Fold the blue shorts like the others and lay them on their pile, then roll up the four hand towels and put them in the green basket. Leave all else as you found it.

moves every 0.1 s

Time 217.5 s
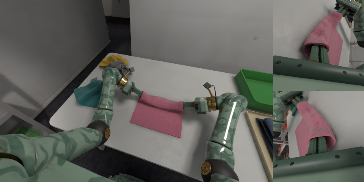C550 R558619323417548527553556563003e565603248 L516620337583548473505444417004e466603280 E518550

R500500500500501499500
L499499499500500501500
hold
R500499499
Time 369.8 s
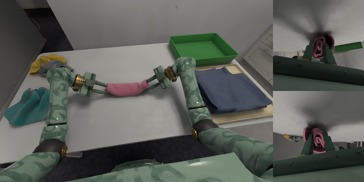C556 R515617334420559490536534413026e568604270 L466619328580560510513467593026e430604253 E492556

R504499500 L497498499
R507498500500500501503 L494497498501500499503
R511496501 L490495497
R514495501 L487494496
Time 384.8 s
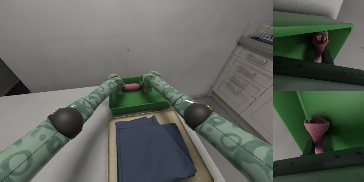C542 R514623399479573565512568428027e555576297 L475624393500573568488432572028e452570288 E494542

R500496499 L500496500
R500495499501499500511 L501495500501500501511
R500494499 L501495499
R500495498499500500511 L500495498500500500511
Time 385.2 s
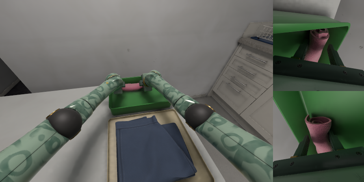C542 R514622399478572565512569428052e556577297 L475623393499572569488431572053e450571288 E494542

R500495498 L500495498499500499500
R499494497499500500505 L500495497499500500504
R500496497 L501495497499500500500
R500497498 L501497497
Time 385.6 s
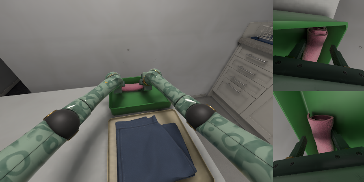C542 R514620398479574564512567427068e557577297 L475621392499573568488432573068e448571288 E494542

hold
R501499499
hold
hold
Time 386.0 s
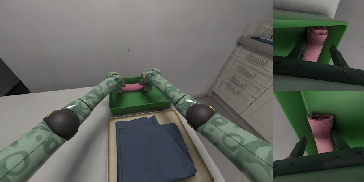C542 R514620398479574564512567427068e557577297 L476621391499574568488433573068e448572288 E494542

hold
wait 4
R500495496499500500503 L501494496499500500503
R501490491497500500506 L502489491497500499507
R502484486495500499500 L502485486495499499500
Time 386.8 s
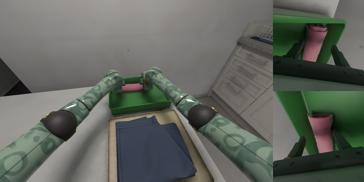C542 R514617395479575562512565425074e559578297 L476618389500576565488435575075e446573287 E494542

R502481483494500499500 L502481483494500499500
R503480481494500499500 L501479481494500499500
R504480480494500499496 L501480480494500499496
R504480480494500499500 L502480479494500499500
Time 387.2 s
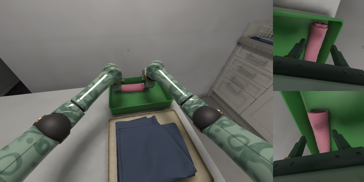C542 R516608387480581556513559420070e563579296 L477610381501581559487442580071e441575286 E494542

R504480480494500499496 L502480479495500499500
R504480479494500499500 L501480479495500499500
R504481478495500499500 L501481478494500499496
R505482478495500499500 L501481478494499499500
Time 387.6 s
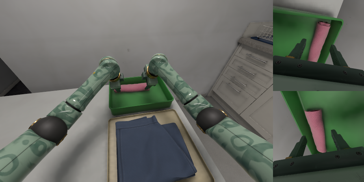C542 R518600379481585550514553416069e567580296 L477602372502585553486448584067e438577285 E494542

R505483479494500499497 L501483478495499499500e496499500
R504486483495500499500 L500486482496500500500e496499500
R503489488497500499500 L500490487496500500500
R501495493 L501495493
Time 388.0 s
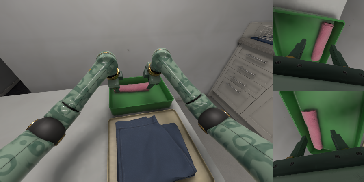C542 R519595372482587545514548413066e568580295 L477596365502588548485453587067e436577285 E494542

R500498498499500500500
hold
hold
R502498494499500499500 L493498492499500500500
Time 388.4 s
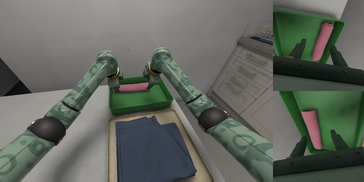C542 R519595372482588544515547413066e568580296 L477596365502588547485453587067e437577285 E494542

R505496488498501499497 L485496484498501501496
R507493482496502498500 L476494475496501501500
R509492478495502497500 L469493469495500501495
R509492475495502497500 L466492465494500501500
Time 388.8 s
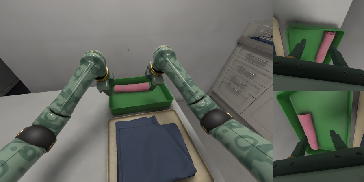C542 R522593364486590540514542410063e570581295 L466594354502590543487457590065e429581281 E494542

R510492474495503497497 L466492465494501502500e466502489
R510492475494503497500 L466492466494501502500e453488490
R509491475494502497500 L466492465494500502496e443475489
R509491475494502497500e525482506 L465492464493500502500e445472486
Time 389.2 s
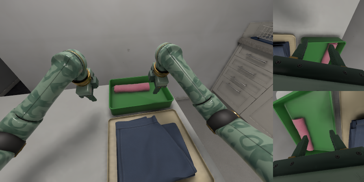C542 R526589353491594534512535407060e575580295 L452590339499593537489464592058e410578276 E494542

R510491475494502497496e531474507 L465492464493501501500e449470482
R511492475494503497500e531470506 L466491464493501501500
R510492475494502497500e528470504 L467492465493500501497
R508493480495502498500e521475503 L474494472494500501500
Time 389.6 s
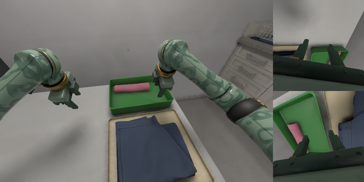C542 R530586343496596528510528405056e588568297 L437587325498596528490472595055e391568268 E494542

R506495486496501499500e514481501 L482495481
R503498493 L490498490
R502499497 L496499495498500500500
hold
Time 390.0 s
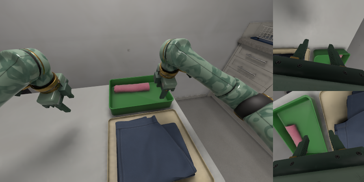C542 R532586341497597525510525404056e592564297 L434587321498597526490474596055e386565264 E494542

hold
hold
B500502501
B500507502
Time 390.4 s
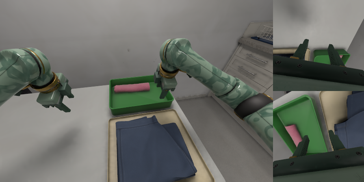C542 R531586341497597525510525404056e592564297 L434587321498597525490475596055e386565264 E494542

B500514503
B500520505
B499525506
B499530507
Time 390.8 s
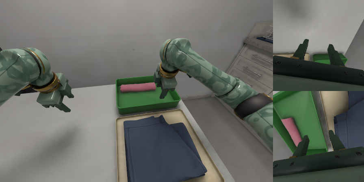C542 R531586341497597525510525404056e593564297 L434587321498597525490475596055e387565264 E494542

B499535508
B499540510
B499545511
B499549512
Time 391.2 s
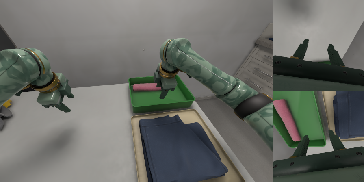C542 R531586341497597525510525404056e594564297 L434587321498597525490475596055e389565265 E494542

B498552512
B498556513
B498559514
B498562515
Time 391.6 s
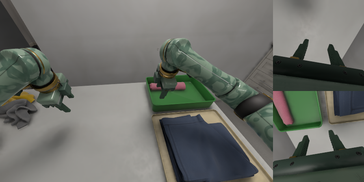C542 R532585341497597525510525404056e595564297 L434587321498597525490475596055e390565265 E494542

B498564516
B498565516
B498566516
B498567516
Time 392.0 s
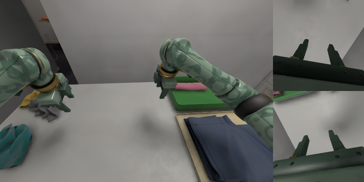C542 R531586341497597525510525404056e596564297 L434587321498597525490475596055e390565265 E494542

B498567516
B498566516
B498565516
B498564515
